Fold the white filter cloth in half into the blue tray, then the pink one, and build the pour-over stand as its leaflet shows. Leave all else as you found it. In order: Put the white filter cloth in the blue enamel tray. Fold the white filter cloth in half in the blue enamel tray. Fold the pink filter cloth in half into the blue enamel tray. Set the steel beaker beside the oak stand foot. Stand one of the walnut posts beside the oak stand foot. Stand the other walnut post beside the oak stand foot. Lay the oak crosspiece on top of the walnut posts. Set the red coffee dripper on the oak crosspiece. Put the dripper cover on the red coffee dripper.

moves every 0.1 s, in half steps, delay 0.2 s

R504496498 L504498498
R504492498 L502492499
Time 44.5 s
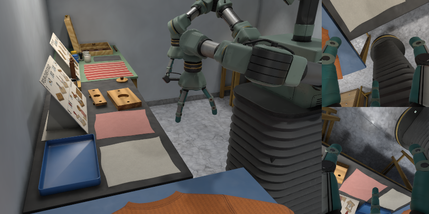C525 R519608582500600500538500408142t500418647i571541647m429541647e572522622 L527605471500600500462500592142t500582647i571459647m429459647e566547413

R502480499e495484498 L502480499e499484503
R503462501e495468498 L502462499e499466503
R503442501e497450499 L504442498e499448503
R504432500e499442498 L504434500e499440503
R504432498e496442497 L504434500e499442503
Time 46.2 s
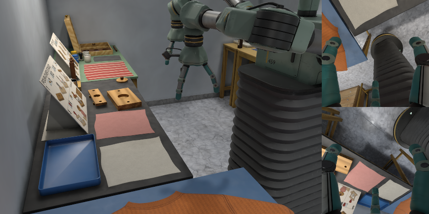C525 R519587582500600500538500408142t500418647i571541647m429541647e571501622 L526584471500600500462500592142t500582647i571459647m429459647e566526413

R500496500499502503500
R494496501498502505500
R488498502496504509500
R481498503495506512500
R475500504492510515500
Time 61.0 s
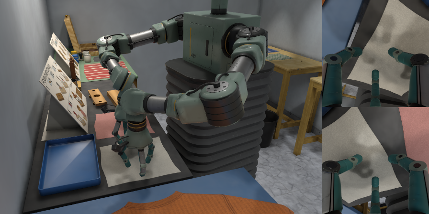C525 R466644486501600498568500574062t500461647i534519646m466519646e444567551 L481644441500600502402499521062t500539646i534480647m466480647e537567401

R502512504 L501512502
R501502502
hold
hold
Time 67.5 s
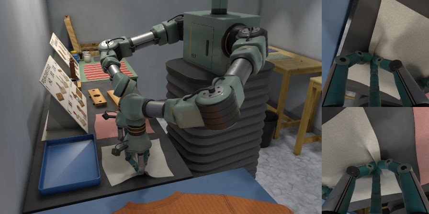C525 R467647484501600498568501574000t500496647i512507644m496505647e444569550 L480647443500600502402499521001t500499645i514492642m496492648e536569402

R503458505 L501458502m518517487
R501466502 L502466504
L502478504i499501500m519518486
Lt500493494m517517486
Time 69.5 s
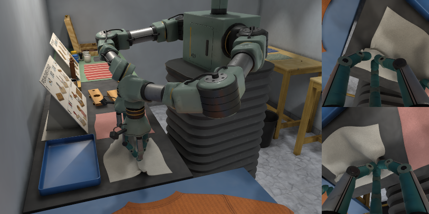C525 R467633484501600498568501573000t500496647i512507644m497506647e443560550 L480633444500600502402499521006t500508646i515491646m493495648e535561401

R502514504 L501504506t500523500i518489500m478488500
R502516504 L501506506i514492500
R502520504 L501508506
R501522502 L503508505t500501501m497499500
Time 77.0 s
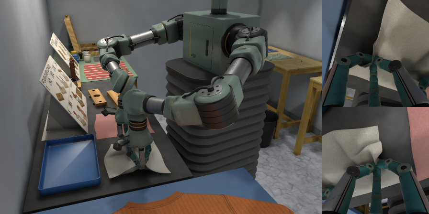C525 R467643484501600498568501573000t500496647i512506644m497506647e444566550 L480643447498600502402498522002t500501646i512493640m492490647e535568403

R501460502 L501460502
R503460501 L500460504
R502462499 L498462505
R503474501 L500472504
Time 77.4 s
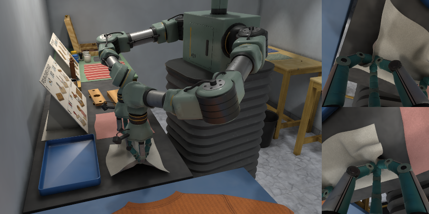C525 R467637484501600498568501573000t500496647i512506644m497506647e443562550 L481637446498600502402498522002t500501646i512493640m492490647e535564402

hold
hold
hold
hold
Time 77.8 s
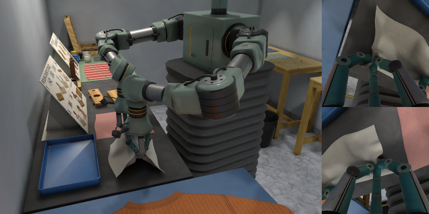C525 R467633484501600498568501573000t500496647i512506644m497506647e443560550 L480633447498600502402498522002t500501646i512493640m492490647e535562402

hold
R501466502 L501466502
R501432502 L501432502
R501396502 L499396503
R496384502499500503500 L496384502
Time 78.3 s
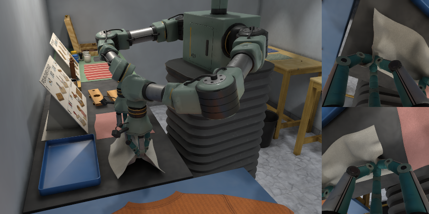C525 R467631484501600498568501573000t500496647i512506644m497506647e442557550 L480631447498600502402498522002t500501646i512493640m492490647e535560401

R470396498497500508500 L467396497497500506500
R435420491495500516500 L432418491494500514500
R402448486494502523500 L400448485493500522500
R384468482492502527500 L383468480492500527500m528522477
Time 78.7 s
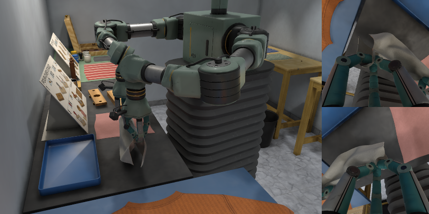C525 R465614484498600497568503573000t500496647i512506644m497506647e442545551 L478614446496600501403496522002t500501646i512493640m492490647e533549401

R380480482492502529500 L378480478492500529500
R379486480491500530500 L377484476491500530500
R382488481492500531500 L378488478491500530500
R382490481490500532500 L378490478489500531500
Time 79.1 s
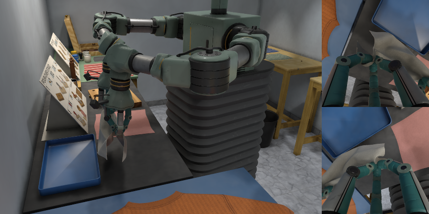C525 R446609480484599493567516573000t500496647i512506644m497506647e442540553 L459609443483598497404484522002t500501646i512493640m492490647e526548406

R382490481491500530500 L377492476489500531500
R379492480491500530500 L377494476489500531500
R379492480491500530500 L377494476491500530500m528522477
R379494480490500532500 L377494476491500530500
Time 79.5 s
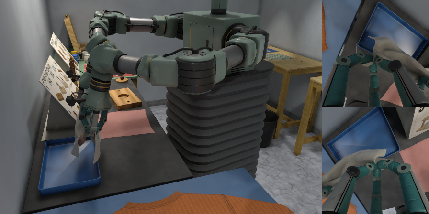C525 R426607476468594488563530571000t500496647i512506644m497506647e442540553 L438608438467594492408470524002t500500646i512493640m492490648e519550411

R381494479490502532500 L377494476491500530500
R382494481489502531500 L380494477491500530500
R390494481490502528500 L388494480491500530500
R404494485492500524500 L402494481492500527500
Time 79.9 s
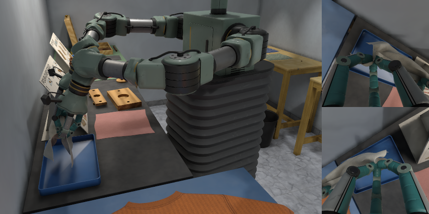C525 R405606473453587484557544569000t500496647i512506644m497506647e442543551 L417607434453587488413457526002t500500646i512492640m493490648e511554419

R436494490494500519500 L435498489
R469494496 L468496494497500511500
hold
hold
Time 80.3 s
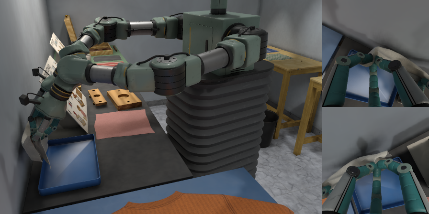C525 R389606470442579481551553567000t500496647i512506644m497506647e443546548 L401606431442580484420447528002t500500646i512492640m493490648e505557426

R503496501500500500500
hold
hold
hold
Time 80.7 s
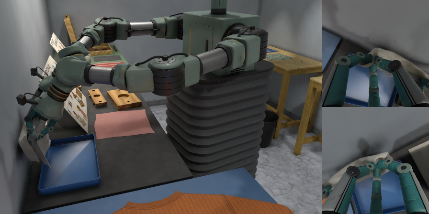C525 R389606470441579481551554567000t500496647i512506644m497506647e443546548 L401606431441579484420446528002t500500646i512492640m493490648e505557426

hold
hold
R506522503 L505520502
R509546504501500497500 L508544503
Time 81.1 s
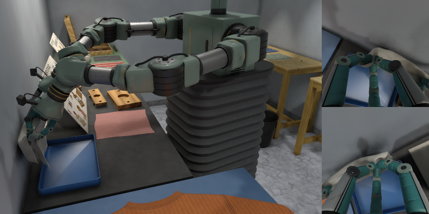C525 R389606470442579481551554567000t500496647i512506644m497506647e443546548 L400606431441579484420446528002t500500646i512492640m493490648e505557426

R514570506502500495500 L516566505501500497500
R520572508503500492500 L522568507502500495500
R535566511503500489500 L535562511503500489500
R549556515504498487500 L548554513504500487500
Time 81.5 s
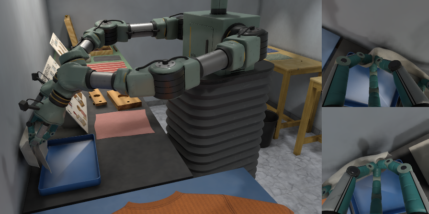C525 R390613470443580481552553567000t500496647i512506644m497506647e443551548 L402614431442580484420447528002t500500646i512492640m493490648e506562426

R558548519505500484500 L559548519505500484500
R561544522505500484500 L563544521505500484500
R563544521505500484500 L565544520505500484500
R562546519505500484500 L562546519505500484500
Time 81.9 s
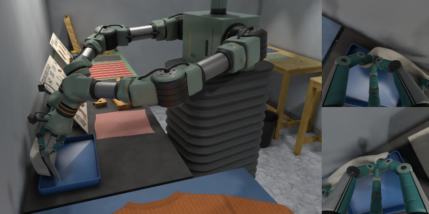C525 R397623472449584483555547568000t500496647i512506644m497506647e443555550 L409623433448584486416452527002t500500646i512492640m493490648e509565423

R562548519505500484500 L561546518505500484500
R560548520503500485500 L559548519505500484500
R560548520503500485500 L559548519505500484500
R558548519503500485500 L561548518505500484500
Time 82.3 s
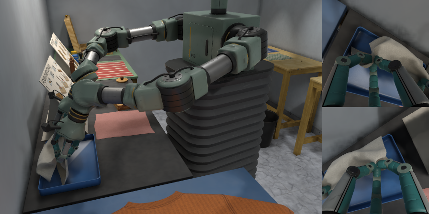C525 R407631475457589485559540570000t500496647i512506644m497506647e442558551 L419631436455589489412459525002t500500646i512492640m493490648e512568420

R558548519505500484500 L558546517505500484500
R552544518506500486500 L553542515503500485500
R536528513 L537530510
R520514508502500495500 L521516505502500495500
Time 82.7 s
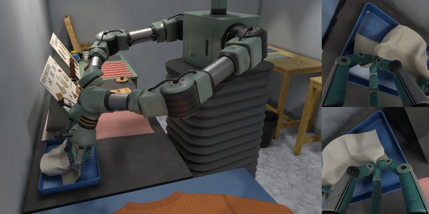C525 R417640478465593487563534570000t500496647i512506644m497506647e442563553 L428639439463593491409466524002t500500646i512492640m493490648e515571419

hold
hold
hold
Ri491496495m515487489 Lt500479486
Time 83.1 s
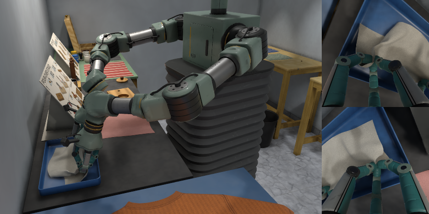C525 R420643479468594488564531571000t500496647i512506644m497506647e442564553 L432643440466594492408469524002t500500646i512492640m493490648e515572418

Rt500504496i495498497m507492493 Lt500490492i495503499m518517485
Rt500490499i504503501m492501498 Lt500510498i504499504m500506495
Rt500483499i510507502m482507499 Lt500520500i510495507m487498499
Rt500480501i511508503m481508501 Lt500524501i511493506m485495499
Rt500487501i508505502 Lt500519501i508495503m485493501
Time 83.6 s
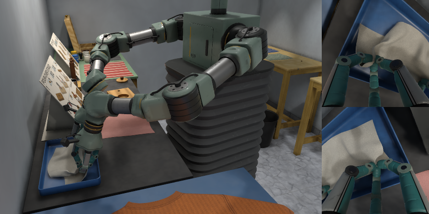C525 R420643479468594488564531571006t500490645i513507644m494505645e442564553 L432643440467594492408469524006t500506645i513492642m491493646e515572418

Ri503502501m494503501 Lt500508501i503498501m493496501
Lt500501500
hold
Lt500499500m501500500
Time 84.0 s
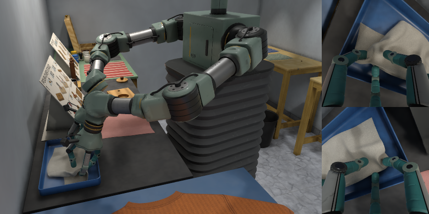C525 R420643479468594488564531571036t500474646i522513647m478513647e442564553 L432643440467594492408469524038t500527647i523487647m477487646e515572418

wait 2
R504474503 L505474502499500498500
R507448505501500497500 L510448502501500497500
R516416517503500494500 L520414496501500493500
R525400530505500488500 L537398492502500487500
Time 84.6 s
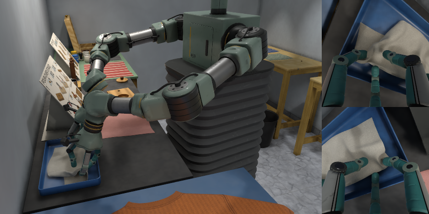C525 R420640479468594488564531571036t500474646i523513647m478513647e442562553 L432640440467594492408470524037t500526647i523487647m477487647e515570418

R536396542507500483500 L553394488503500480500
R541404548509500479500 L562404485504500478500
R541422548509500479500 L561422486504500478500
R537440540509500482500 L551442489503500480500
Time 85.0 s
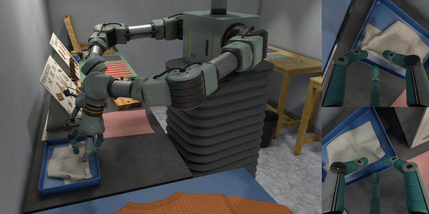C525 R425624485475597491566523572036t500474646i523513647m478513647e440550559 L439624438475597493406477524037t500526647i523487647m477487647e518558413

R523464526 L533464494
R514482513
L507492501
hold
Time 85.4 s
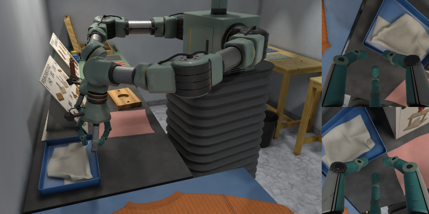C525 R430617490483598495567515572036t500474646i523513647m478513647e439545562 L446617437483598495404485523037t500526647i523487647m477487647e520552411

hold
B500500501
B498501510
B494503526
R503496501 B489504545
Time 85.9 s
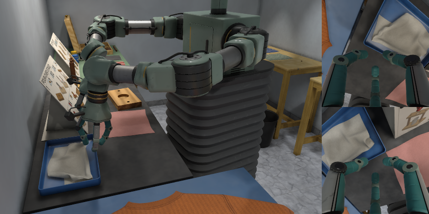C525 R430617489483598495567515573036t500474646i523513647m478513647e439545562 L447617436484599495404485523037t500526647i523487647m477487647e521552410

B485506559
B482506568
B482507569
B484506564
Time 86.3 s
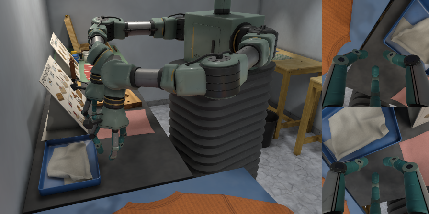C525 R444617471484598492555515582036t500474646i523513647m478513647e442545544 L468617421485599492401485508037t500526647i523487647m477487647e545552406

B488505552
B492503535
B496501517
B500500514
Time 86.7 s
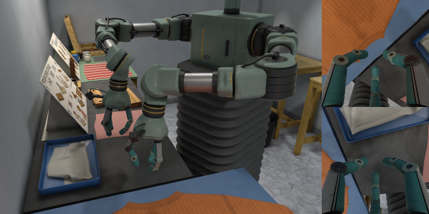C525 R461617455485598490542515589036t500474646i523513647m478513647e448545527 L492617408485598490401485493037t500526647i523487647m477487647e570552406

B502499526
B504499546
B504499560
B505499568
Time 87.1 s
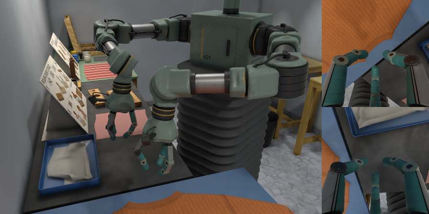C525 R465617447487598489536515592036t500474646i523513647m478513647e448545518 L500617403487599489402485487037t500526647i523487647m477487647e579552406

B505499568
B505499562
B503499549
B502499532
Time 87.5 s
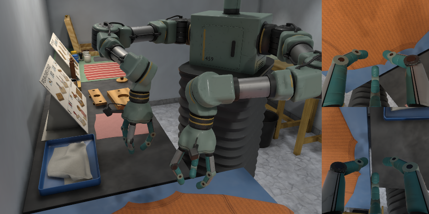C525 R483617427488598487519515597036t500474646i523513647m478513647e452545494 L525617390489598487406485469037t500526647i523487647m477487647e601552408

B501499514
hold
hold
hold
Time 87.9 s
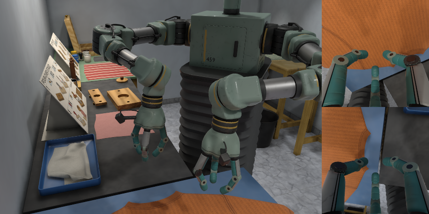C525 R489617422489598486513515598036t500474646i523513647m478513647e454545487 L533617388489598486408485464037t500526647i523487647m477487647e608552409

hold
hold
R477500517498518496500t500498500i502501500m498501500
R449504531498538492500
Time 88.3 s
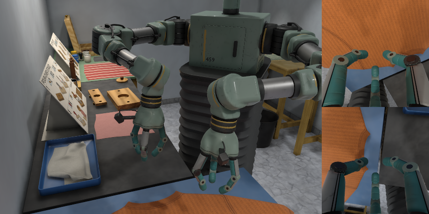C525 R488617422489598486513515598036t500474646i523513647m478513647e454545487 L532617388489599486408485464037t500526647i523487647m477487647e608552409

R416510551498560488500
R398512560498574488500
R388514566500582487500
R385514569500586487500
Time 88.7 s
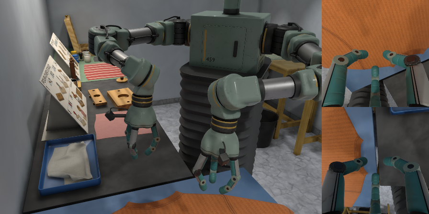C525 R478618428491599488539515591040t500472646i524514647m476514647e447548495 L532617388489598486408485464037t500526647i523487647m477487647e608552409

R385514569500588487500
R385514569500588487500
R384514568501588488500
R382514568501586488500
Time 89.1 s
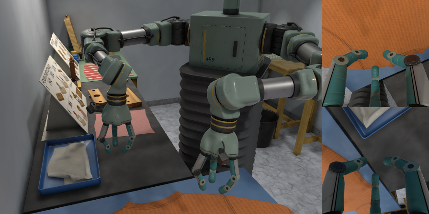C525 R459621439494599491579510561040t500472646i524514647m476514647e437552510 L532617388489598486408485464037t500526647i523487647m477487647e608552409

R382514568502586490500
R384514568502586490500
R384514568503588492500
R386514567504588491500
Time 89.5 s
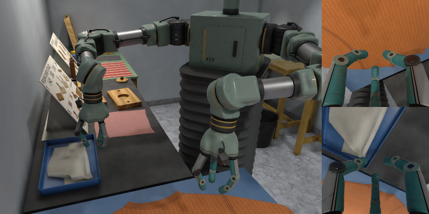C525 R440624450497600495599504516040t500472646i524514647m476514647e432555523 L532617388489598486408485464037t500526647i523487647m477487647e608552409

R387514568505588493500
R387514568505586493500
R391518564504578495500
R399522557505568497500
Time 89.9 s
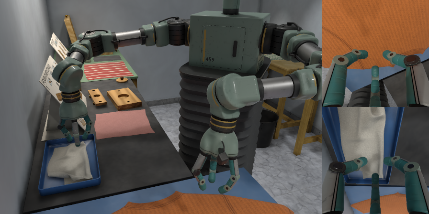C525 R421627461500600498594499467040t500472646i524514647m476514647e429557532 L532617388490598486408485464037t500526647i523487647m477487647e608552409

R417526548504550498500
R432530538504534498500
R446532531502520499500
R452536525
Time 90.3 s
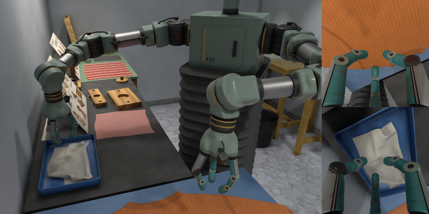C525 R405631470502600500579498438040t500472646i524514647m476514647e429560535 L532617388490598486408485464037t500526647i523487647m477487647e608552409

R457540522501504502500
R461538520
R473528514
hold
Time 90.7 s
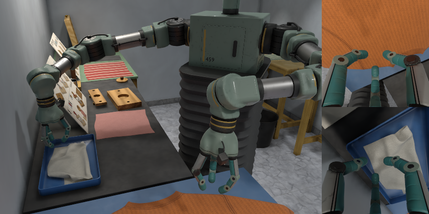C525 R397638473502600501576499435040t500472646i524514647m476514647e430563534 L532617388490598486408485464037t500526647i523487647m477487647e608552409

hold
hold
hold
R504496503
R504498503
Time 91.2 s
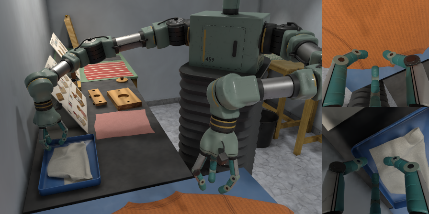C525 R395640474502600501576499435040t500472646i524514647m476514647e430564533 L532617388490598486408485464037t500526647i523487647m477487647e608552409

R505510502
R505524502
R507536501
R506536499
R504526500
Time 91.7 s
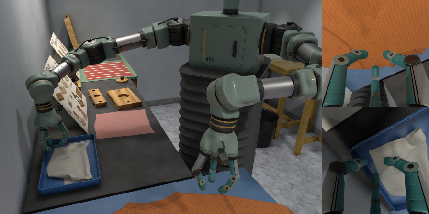C525 R395644474502600501576499435040t500472646i524514647m476514647e431566532 L532617388490598486408485464037t500526647i523487647m477487647e608552409

R504510500498502501500
hold
hold
hold
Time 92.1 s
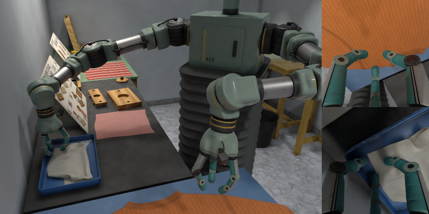C525 R396647474502600500575499434040t500472646i524514647m476514647e431568532 L532617388490599486408485464037t500526647i523487647m477487647e608552409

hold
hold
hold
R505496502
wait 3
R504498500
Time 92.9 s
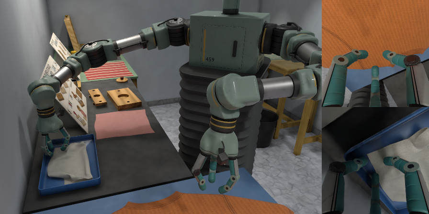C525 R396647474502600500575499434040t500472646i524514647m476514647e431568532 L532617388490599486408485464037t500526647i523487647m477487647e608552409

hold
hold
R503498501
hold
R503500501
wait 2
R505498502t500505500i496498500m504498500
R506498503
R509498504t500505500i496498500m504498500
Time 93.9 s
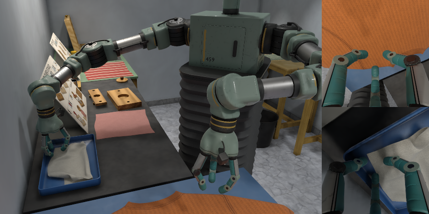C525 R396647474502600500575499434038t500473646i524513646m477513647e431568532 L532617388490598486408485464037t500526647i523487647m477487647e608552409

R509498504t500505500i496498500m504498500
R509498504t500505500m504498500
R509498504t500505500i497498500m504498500
R509498504t500505500i497498500m504498500
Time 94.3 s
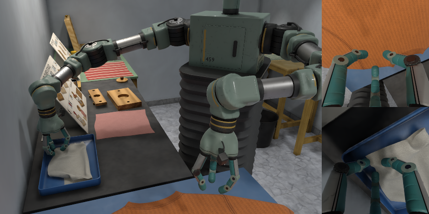C525 R397647474502600500575499434026t500480646i519511646m482511646e431568533 L532617388490599486408485464037t500526647i523487647m477487647e608552409

Rt500505500i497498501m504498500
R508498503t500505500i497498501m504498500
R508498503t500505500i497498500m504498500
R509498504t500505500i496498500m504497500
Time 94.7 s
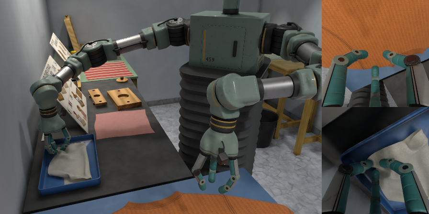C525 R398647474502600500575499434015t500486647i515509646m486508647e431568534 L532617388490598486408485464037t500526647i523487647m477487647e608552409

R509498504t500505500i496498500m504497500
Rt500505500m505497500
Rt500505500i496497500m506497500
Rt500506500i496497500m507497499
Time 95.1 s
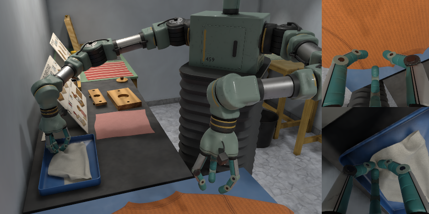C525 R399647475502600500575499434007t500492647i511507647m489506648e430568535 L532617388490598486408485464037t500526647i523487647m477487647e608552409

Rt500507499i495497499m503499498
Rt500505498i496497498m507497497
R503502501t500510495i490493494m514493493
Rt500514492i484490490m519490489
Rt500515491i483489489m520489487
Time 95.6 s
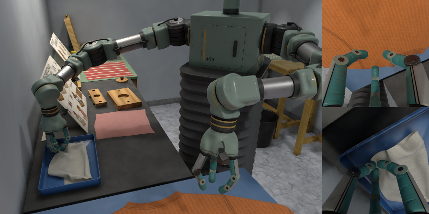C525 R399647475502600500575499434004t500494648i510507647m490505648e430568535 L532617388490598486408485464037t500526647i523487647m477487647e608552409

Rm517492489
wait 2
R509484504
R517460507501500502500
R526438511
R533426516
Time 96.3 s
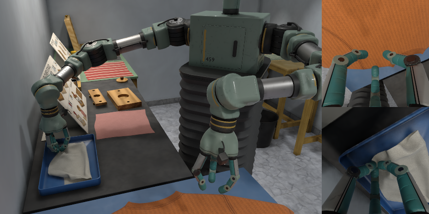C525 R399646475502600500575499434000t500495648i509508647m493503647e430567536 L532617388490599486408485464037t500526647i523487647m477487647e608552409

R542428519499500503500
R549434524
R554438526
R557444527
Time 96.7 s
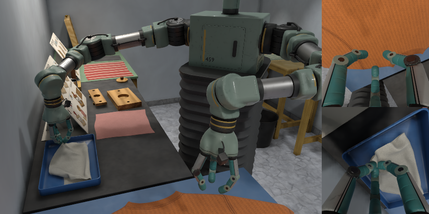C525 R404636477500600500575500434000t500495648i509508647m493503647e428561544 L532617388490598486408485464037t500526647i523487647m477487647e608552409

R562450528
R566458531
R570468534
R571478537
